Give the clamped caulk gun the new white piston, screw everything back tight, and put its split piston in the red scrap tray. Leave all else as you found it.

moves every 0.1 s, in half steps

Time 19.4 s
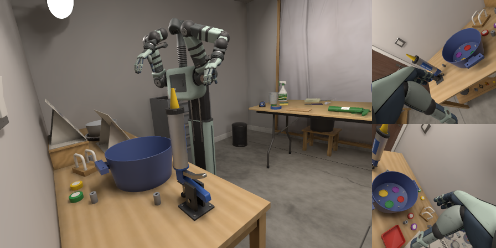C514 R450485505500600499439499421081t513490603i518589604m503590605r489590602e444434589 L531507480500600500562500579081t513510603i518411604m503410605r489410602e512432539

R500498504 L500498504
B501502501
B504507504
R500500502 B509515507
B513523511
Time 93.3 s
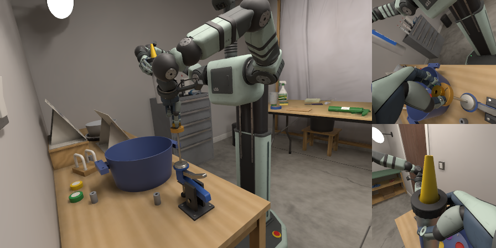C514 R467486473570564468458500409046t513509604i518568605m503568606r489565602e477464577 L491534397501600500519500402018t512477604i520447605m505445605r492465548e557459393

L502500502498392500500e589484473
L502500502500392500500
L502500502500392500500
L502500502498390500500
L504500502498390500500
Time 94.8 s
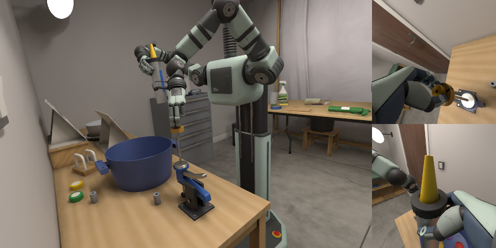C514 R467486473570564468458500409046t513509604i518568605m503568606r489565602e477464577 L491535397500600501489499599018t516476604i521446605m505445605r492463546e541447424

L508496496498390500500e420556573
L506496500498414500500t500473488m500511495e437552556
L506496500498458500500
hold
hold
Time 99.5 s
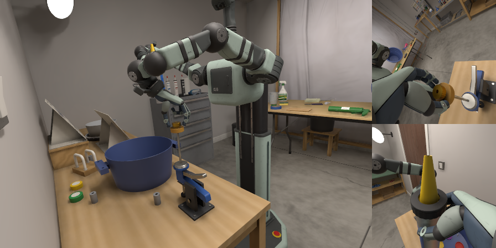C514 R467486473570564468458500409046t512509604i518567606m503568605r489565602e477464577 L491534397500600500400500490039t513487604i520434605m505435605r492466555e529469413

hold
Lt499499500i500502500m500501500
Lt499495500i500505500m500505500
Li500505500
Li500505500m500505500
Rt503523496i499488498m500492499 Lt500497500i500505500m500505500
Lt500497500i500505500m500505500
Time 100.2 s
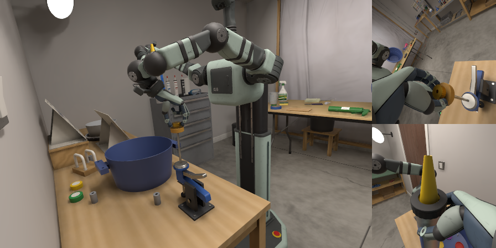C514 R467486473570564468458500409046t513509604i518567605m503568605r489565602e477464577 L491534397500600500400500490028t512482604i520441605m505441605r492466555e529469413

Lt500497500i500505500m500505500
Lt500496500i500501500m500505500
Lt500496500m500499500
Li500504499m500502499
Lt501489497i499509498m500506497r500500498
Lt502482494i498512496m499511496
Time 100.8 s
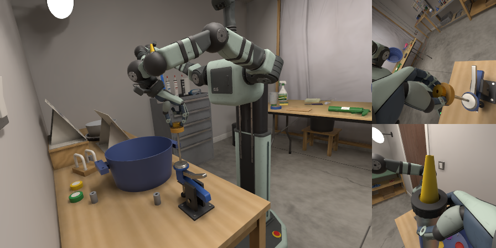C514 R467486473570564468458500409046t514509604i517567605m503568605r489564602e477464577 L491534397500600500400500490021t513478604i520444606m506445605r492466554e529470413

L504500500500492500500t502481494i498512496r500500497
Rt500523496 L504500500500454500500t502480493i498513496m499510496
L502498500498414500500m500509497r500500498
L504498500498396500500r500500498
L504498502500392500500t503481494r500500498
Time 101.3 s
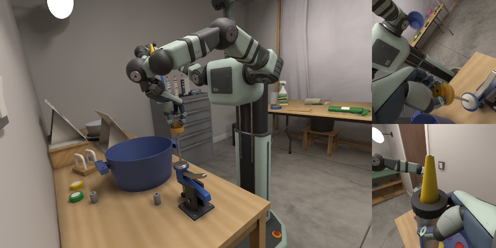C514 R467486473570564468458500409046t513509604i517567605m503568605r489564602e477464577 L491534397500600500426500433019t511477604i520445605m505447605r492466551e535469405

L504498502500390500500
L504498502500390500500r500500498
L504500502500390500500
L504500502500392500500
L504500502498390500500r500499498
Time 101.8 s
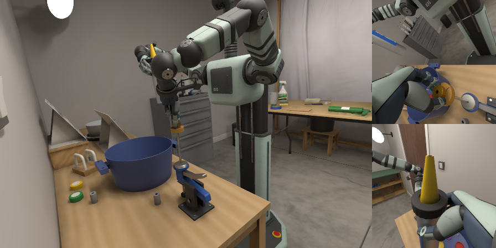C514 R467486473570564468458500409046t513509604i517567605m503568605r489564602e477464577 L490534397501600500519500402019t511478604i520446605m505447605r492466549e553460395

L504500504498390500500
L504500504500392500500e576466492
L504500504500392500500
L504500504500392500500t506479493i499510497r500499499
L504500506498390500500
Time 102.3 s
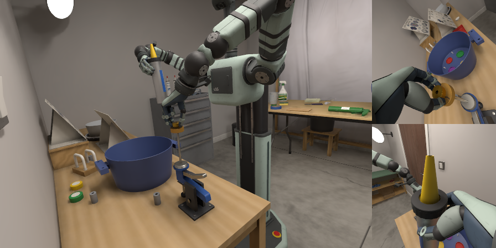C514 R467486473570564468458500409046t513509604i517567605m503568605r489564602e477464577 L490534397500600501594500465019t510478604i520446605m505447605r492464547e572449395

L504500506498392498500
L504500506500390498500
L504498506500390500500e452462565
L504498506498390500500t508480493i498511496
L502498506498392498500
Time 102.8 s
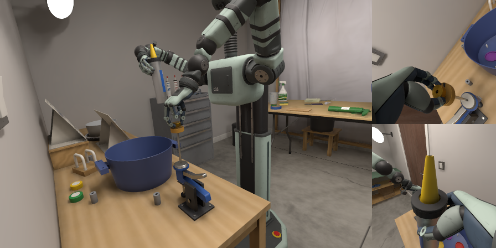C514 R467486473570564468458500409046t513509604i517567605m503568605r489564602e477464577 L491534397500600501579500561019t511477604i521445605m505446605r492464546e566439409

L502498506498390498500
L500496506498390500500
L500496504498390500500t505481494i497513496
L498496504500388500500
L498496502500388500500
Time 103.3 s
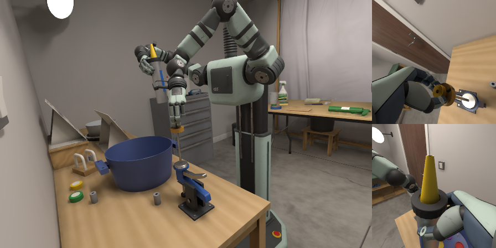C514 R467486473570564468458500409046t513509604i517567605m503568605r489564602e477464577 L491534397500600500489500599019t513477604i520445605m505447605r492464546e543443430

L500496502500390500500
Rt500523496m501491498 L500496502498396500500
L498496502500434500500
L498496502500478500500
L500496502
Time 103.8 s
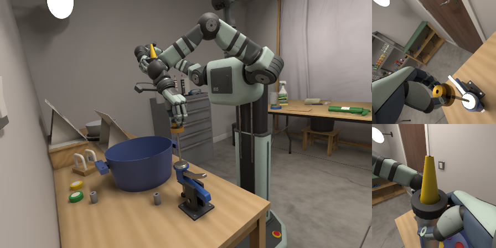C514 R467486473570564468458500409046t512509604i517567605m503568605r489565602e477464577 L491534397500600499435501576019t512478604i519445605m505447605r492464546e529456436

hold
Lt503484495i499510497m500506497
Lt501495499i500503499m500502499
Lt500501500i499500500m500499500
L500496502502504502500i499500500
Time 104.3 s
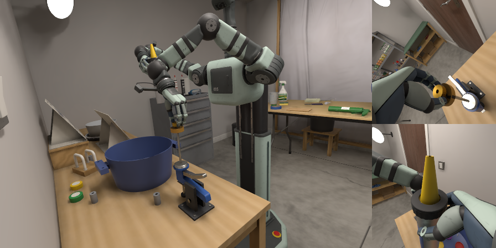C514 R467486473570564468458500409046t512509604i517567605m503568605r489565602e477464577 L491534398500600499435501576022t512479604i519443606m505445605r492464546e529456436

L500496500502512500500t500501500i499500500
L502498500502550500500t500501500i500500499m500500499
L502500500502590500500t500503500i500498500m500498500
L502500502502608502500t500506500i501493500m500492500r500501503
L502500502502612502500t500508500i501492500m501489500r500501504
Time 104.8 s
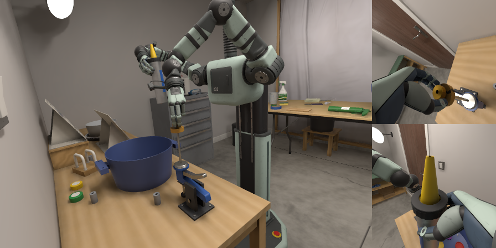C514 R467486473570564468458500409046t512509604i517567605m503568605r489565602e477464577 L490534397500600500496500600032t512483604i520438606m505439606r492465548e540445431

L502500502500608500500t500505500m501492499r500500505e575462450
L502500502500608500500i500498500m500497500r500501505
L502500500502608502500r500501504
L504500500502608502500m500501500r500501503
L504500500502610502500
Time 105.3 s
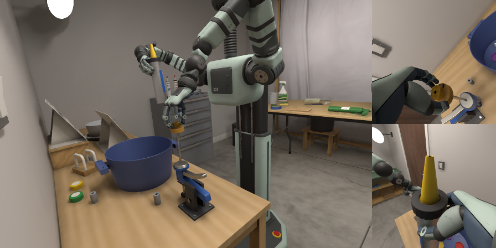C514 R467486473570564468458500409046t512509604i517567605m503568605r489565602e477464577 L490534398500600500583499556040t512487604i520435606m505434605r492466554e562439414

L504500498502608500500r500500501
L504500498500608500500r500500501
L502500498500610502500
L500500498502610502500
L502500498502610500500
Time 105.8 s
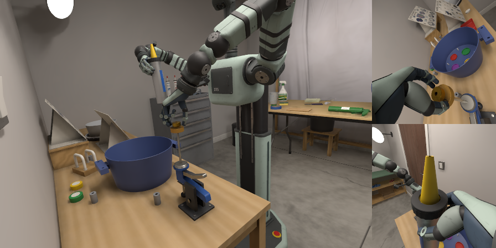C514 R467486473570564468458500409046t512509604i517567605m503568605r489565602e477464577 L490534398500600500592500460040t512487604i520435606m505435605r492466555e574448396

L504500498500608500500
L504500500500610502500
L502500500500610502500
L502498502500610500500
L504498502500610500500
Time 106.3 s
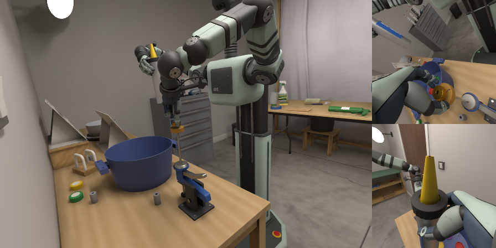C514 R467486473570564468458500409046t512509604i517567605m503568605r489565602e477464577 L490534397500600500513500401040t512487604i520435606m505435605r492466555e557458394

L504500502500608500500
L504500502500608498500
L506498502500610498500
Rt502523496i500488498 L506498500500608500500
L504498500500608500500e443522549
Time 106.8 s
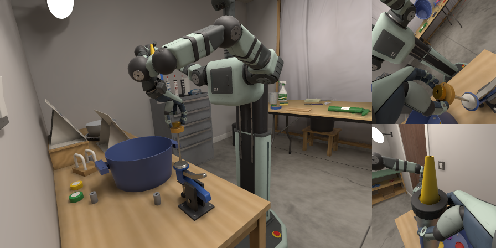C514 R467486473570564468458500409046t512509604i517567605m503568605r489565602e477464577 L491534397499600500422499437040t512487604i520435606m505435605r492466555e538468403

L504500502500608500500
L506498502500598500500
L506498500500560500500
L504498500500522500500
hold
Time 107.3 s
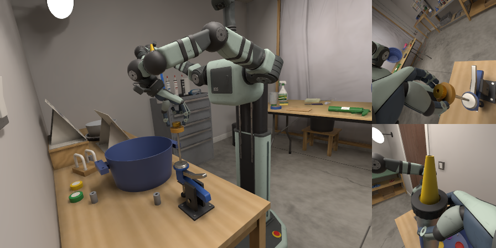C514 R467486474570564468458500409046t512509604i517567605m503568605r489565602e477464577 L491534398500600500400500491040t512487604i520435606m505435605r492466555e529469414

hold
hold
hold
Lt501496500i500504500m500503500
Lt501495500i500506500m500505500
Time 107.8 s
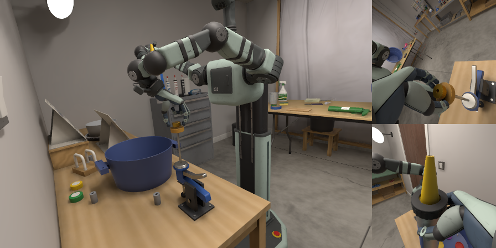C514 R467486474570564468458500409046t512509604i517567605m503568605r489565602e477464577 L491534398500600500400500490036t512485604i520437606m505436605r492466555e529469414

Li500506500
Lt500496500i500506500m500505500
Lt500496500i500506499m500505500
Lt500496500i500506499m500505500
Lt500496500i500501500m500505500
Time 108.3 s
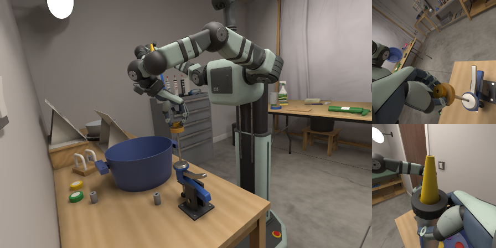C514 R467486473570564468458500409046t512509604i517567605m503568605r489565602e477464577 L491534397500600500400500490023t513480605i520444606m505444605r492466555e529469414

Lt500501500m500505500
Lt500499500i500502500m500501500
Lt500491498i499506498m500503498r500500499
Lt501482495i499510497m500507496r500500497
Lt502478493i498511496m499510495
L504500500500476500500t502480494
L504500500500432500500t503480494i498512497r500500498
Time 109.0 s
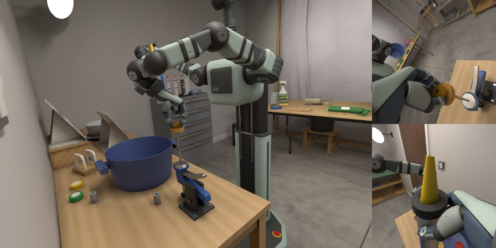C514 R467486474570564468458500409046t512509604i517567605m503568605r489565602e477464577 L491534397500600500403500477020t512478604i520444605m505446604r492466553e530469412

L504498500500400500500m500509497r500500498
L504498500500392500500t502487497i499509498m500506499r500500498
L504500500500390500500t502486496r500500498
L504500500500390500500t502485496m500506498r500500498
L504500502500390500500t502482495i499510497m500507497r500499498
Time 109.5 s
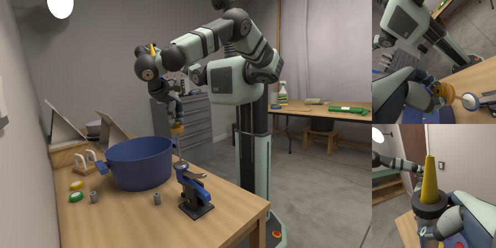C514 R467486473570564468458500409046t512509604i517567605m503568605r489565602e477464577 L490534397500600500468500405020t512478604i520445605m505447605r492466549e543465399

L506500502500392500500t503480494i498511497m500508497r500499498
L506500502500392500500t503479493m500508497
L504500504500390500500r500499499e583462481
L504500504500390500500
L506500504500392500500
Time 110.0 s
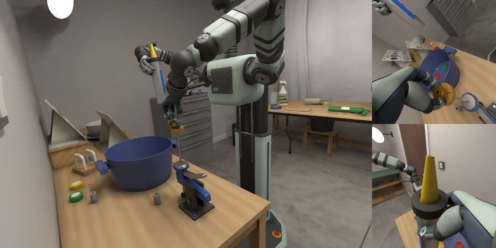C514 R467486473570564468458500409046t512509604i517567605m503568605r489565602e477464577 L490534397500600500565500424020t511479604i519446605m505447605r492464547e565454393

L504500506500392498500
L504500506498392498500
L504500508498392500500t506479493e521468525
L504500508498390500500
L504500508500390500500
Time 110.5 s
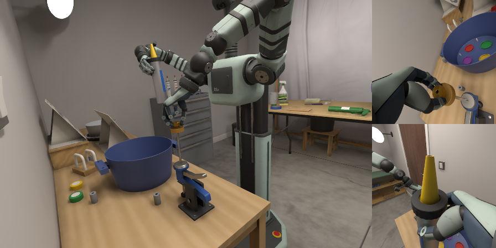C514 R468486473570564468458500409046t512509604i517567605m503568605r489565602e477464577 L491534397500600500599500515020t511478604i519445606m505446605r492464547e574445399

L504500508500390498500
L502498508498392498500
L500498506498390500500t506480494i499512496
L500498506498390500500
L500496504498388500500
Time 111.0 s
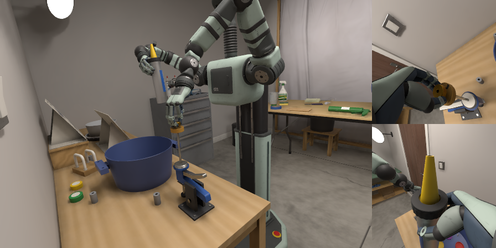C514 R467486473570564468458500409046t512509604i517567605m503568605r489565602e477464577 L491534397500600500540500592020t513477604i520445606m505446605r492464547e554439421

L498496504498388500500
L498496504498388500500
L498496502500390500500
L500496500500390500500
L498496500498414500500
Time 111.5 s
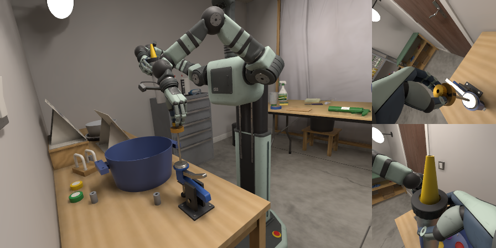C514 R467486474570564468458500409046t512509604i517567605m503568605r489565602e477464577 L491534398501600500443500582020t513478604i520445606m505447605r492464547e533451434

L498496502498458502500
L500496500500490502500
hold
hold
Lt502490497i499506498m500504498
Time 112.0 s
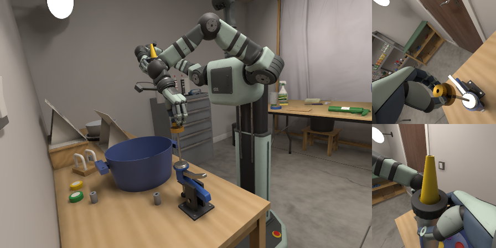C514 R467486473570564468458500409046t512509604i517567605m503568605r489565602e477464577 L491534398500600500435500576020t513478604i520445606m505446605r492464547e529456436

L498496500500502500500t499500500i500501500m500500501
L498496500500504500500t500501500i500499500m500499500
Rt503523496 L500498500500512500500
L502498500502550500500t500501500i500499500m500500499
L502498500502592500500m500499500
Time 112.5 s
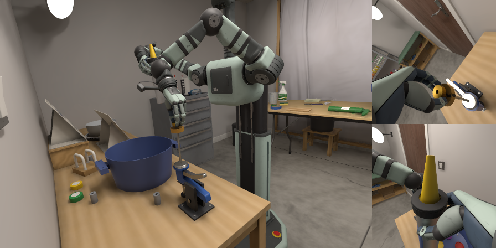C514 R467486473570564468458500409046t514509604i517567605m503568605r489564602e477464577 L490534397501600500456500590024t513480605i520442606m505443606r492464547e532452435

L504498500502610502500t500505500i500496500m500495500
L504500502502610502500t500507500i500493500m500491499r500501504
L502502502502608502500i500493499m500491499
L502502500500608502500m500495500r500501505
L502500500500608502500m500499500r500501504
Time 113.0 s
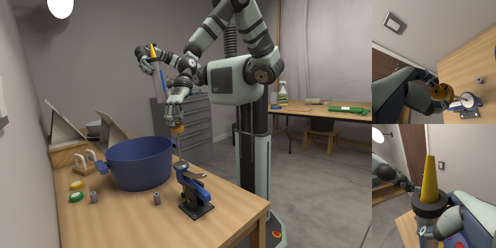C514 R467486473570564468458500409046t514509604i517567605m503568605r489564602e477464577 L490534398500600500554500584039t512486605i520435605m505434605r492466552e553438423

L504500500502608500500r500501504
Rt500523496 L504500500502608500500
L504500498502608502500
L502500498502608502500
L502500498500608500500
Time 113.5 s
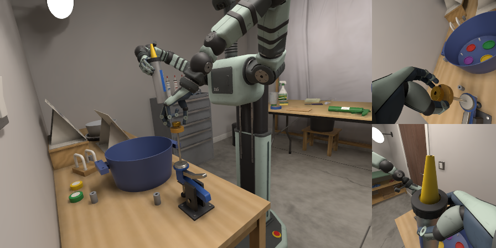C514 R468486473570564468458500409046t513509604i517567605m503568605r489564602e477464577 L491534398500600500600500500040t512487605i520434605m505434605r492466555e573443401

L502500498500610500500
L502500498500610502500
L502500498502610502500
L502498500502608500500
L504498500500608500500
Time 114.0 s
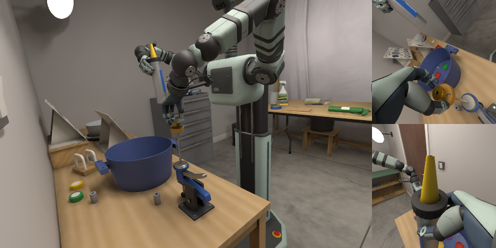C514 R467486473570564468458500409046t513509604i517567605m503568605r489564602e477464577 L490533397500600500551500414040t512487605i520434605m505434605r492466555e565453394

L504498502500608500500
L504500502500608500500
L504500502500608500500
L504498502502610500500
L504498502502610500500
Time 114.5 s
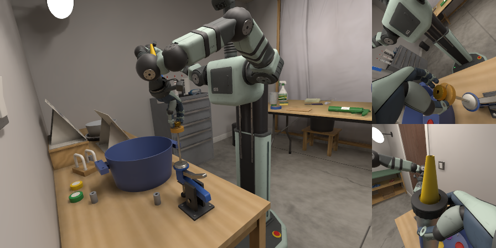C514 R467486473570564468458500409046t513509604i517567605m503568605r489564602e477464577 L490533397500600500454500411040t512487605i520434605m505434605r492466555e544465398

L506500500500608500500e434534544
L506500500500608500500
L504498502500606500500
L504498502500600500500e459502558
L506498500500562500500
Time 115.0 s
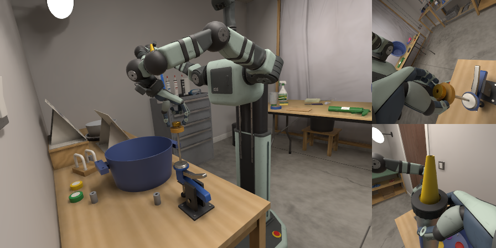C514 R467486473570564468458500409046t513509604i517567605m503568605r489564602e477464577 L490534398500600500401500487040t512487605i520434605m505434605r492466555e530469412

L506498500
hold
hold
hold
hold
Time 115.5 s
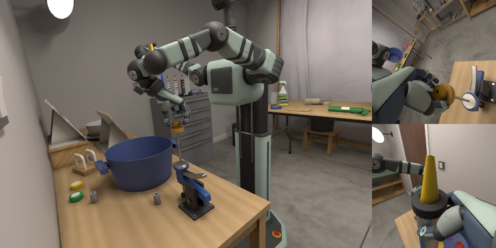C514 R467486473570564468458500409046t513509604i517567605m503568605r489564602e477464577 L491534397500600500400500490040t512487605i520434605m505434605r492466555e529469414

Lt500496500i499503500m500503500
Lt500495500i499505500m500505500
Lt500495500
Lt500495500i500504500m500505500
Lt500496500i500504500m500505500
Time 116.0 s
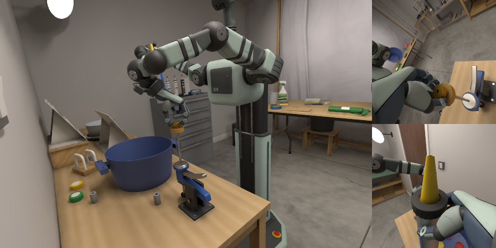C514 R467486473570564468458500409046t513509604i517567605m503568605r489564602e477464577 L491534397500600500401500490028t513481605i520440605m505441605r492466555e529468414

Lt500496500i500504500m500505500
Lt500495500i500504500m501505500
Lt500500499i500504500m501505500
Lt500496499i500501500m500502499
Lt501487497i499504499m499505498r500500498
Lt502479494i499507498m499508496
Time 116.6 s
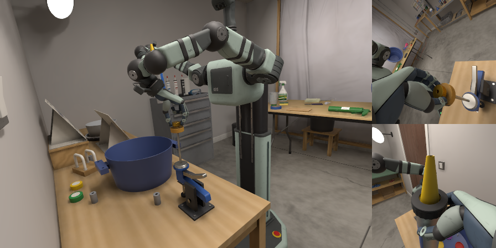C514 R467486473570564468458500409046t513509604i517567605m503568605r489564602e477464577 L491534397500600500401500490022t513478605i520443605m505445605r492466554e530468414

Lt502478492i499509497m500509496r500500497
Rt500523496 L504498500500476500500t502478493i499510497m500510496
L504498502498434500500r500500498
L506500500498402500500r500500498
L506500500500390500500r500500498
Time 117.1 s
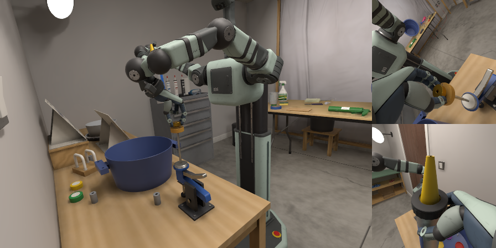C514 R467486473570564468458500409046t512509604i517567605m503568605r489564602e477464577 L491534397500600500419500441020t513477604i520444605m505445605r492466551e534468407

L504498502500390500500
L504498502500390500500r500500498
L504500502500390500500
L504500504500390500500
L504500504500392500500r500499499
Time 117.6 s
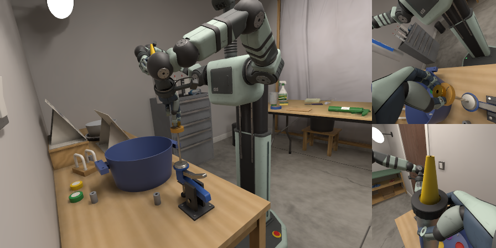C514 R467486473570564468458500409046t512509604i517567605m503568605r489564602e477464577 L491533397500600500508500400020t512478604i520445605m505445605r492466549e551461396

L504500504500390500500
L504500506500388500500
L504500506498390500500t504478493r500499499e576468494
L502500506498392500500
L502500506500390500500
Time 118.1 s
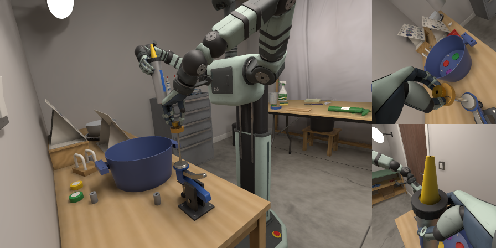C514 R468486473570564468458500409046t512509604i517567605m503568605r489564602e477464577 L491533397500600500589500455020t510478604i520445605m505445605r492465547e572451393

L502500506500390500500t506478493i499508498r500499499
L502500506500392498500
L502498506498392498500
L502498506498392500500
L502498506498390500500
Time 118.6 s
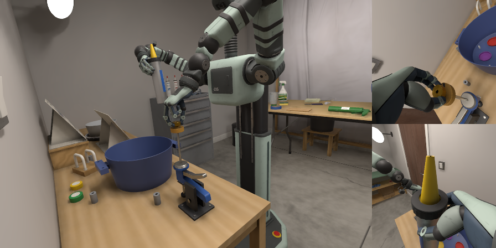C514 R467486473570564468458500409046t512509604i517567605m503568605r489564602e477464577 L491533397501600501585499552020t512477604i521444605m505445605r492464547e568441406

L502498506498388500500
L500498504498390500500
L500496504498390500500
L500496502498388500500
L500496502498388500500t505479493i498510497m500511496
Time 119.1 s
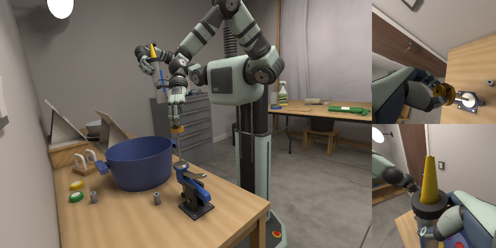C514 R467486473570564468458500409046t512509604i517567605m503568605r489564602e477464577 L491534397501600501499499600020t513477605i521444605m505444605r492464547e545442428

L500496500498390500500
L502496498498390500500
L500496500498414500500
L500496502498458502500
hold
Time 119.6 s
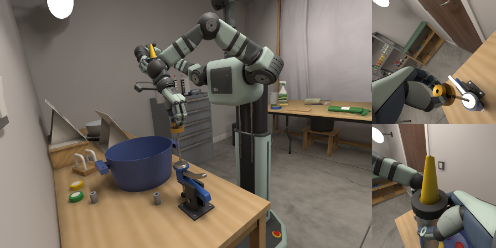C514 R467486473570564468458500409046t512509604i517567605m503568605r489564602e477464577 L491534398500600500435500576020t513477605i520444605m505444606r492464547e529455435

L502496500
L500496500500500500500
hold
hold
Rt502523496i500489499 Lt502489497i499505499m500506498
L502496500500502500500t501500500i500501500m500501500
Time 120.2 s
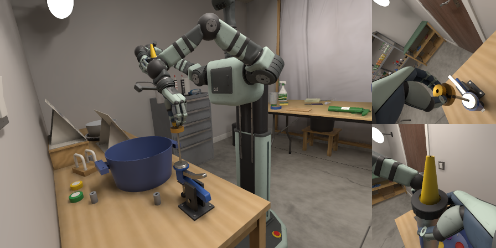C514 R467486473570564468458500409046t512509604i517567605m503568605r489564602e477464577 L490534398500600500435500576020t514477605i520444605m505444606r492464547e529456436

L502496500500504500500t500501500i500499500m500499500
L502498500500512500500
L502498500500550500500t500501500i500499500
L504498498502590500500i500499500m500499500
L506498500502608502500t500505500i500495500m500495500
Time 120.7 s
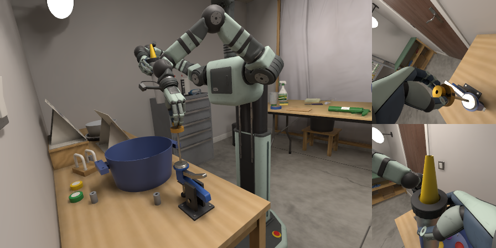C514 R467486473570564468458500409046t513509604i518568605m503568605r489564602e477464577 L490533397501600500466500594025t514479605i521442606m505442606r492464547e536448433

L506500502502610502500t499508500i500492500m500491499r500501504
L504500502502608502500m500493499
L502500500502608502500i499497500r500501504
L502502500500610502500m500500499r500501504
L502502500500610500500m500501500r500501504
